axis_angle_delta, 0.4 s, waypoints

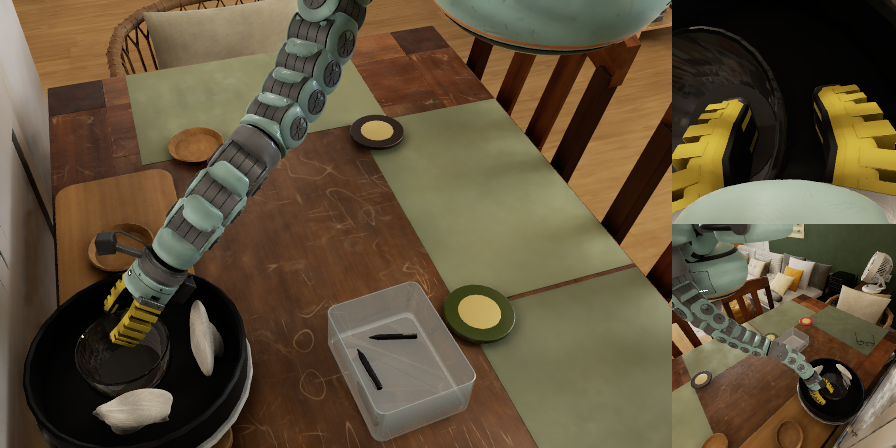R 384 525 91, 38 60 -70, 76 -64 -13, 37. Camera -146 904 871, 32 -63 -71, -89 -45 1

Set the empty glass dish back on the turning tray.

position: -0.9 -1.4 6.5; rotation: 0.03 -1.00 0.03 0.4; gripper: 3.6
